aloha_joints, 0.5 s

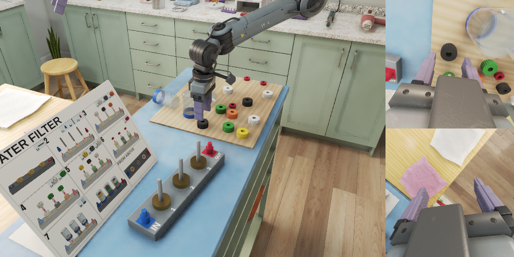R joints -8 2 12 128 23 -92 -17, 429 -382 353, 46 -14 -88, -29 -96 0, 94. L joints -27 5 -28 100 29 -71 -67, 215 126 65, 1 0 -100, -92 -40 -1, 54. Torso joints 758. Base. Camera 839 780 638, -54 -61 -58, -74 67 -1
[-0.468, 0.081, -0.487, 1.742, 0.498, -1.247, -1.169, 0.58, -0.140, 0.041, 0.214, 2.231, 0.405, -1.608, -0.296, 1.00, 0.758, 0.000, 0.000, 0.000]

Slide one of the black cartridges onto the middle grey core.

[-0.446, 0.008, -0.390, 1.593, 0.383, -1.145, -1.158, 0.58, -0.140, 0.041, 0.214, 2.231, 0.405, -1.608, -0.296, 1.00, 0.758, 0.000, 0.000, 0.000]
